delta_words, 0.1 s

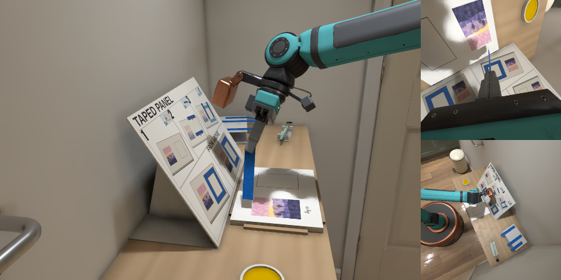R 76 267 642, -43 85 -31, -22 -43 -87, 0. Camera 409, -2 36 93, 100 6 0

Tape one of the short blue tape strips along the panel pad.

R right 3 down 7 away 18 ccw 1
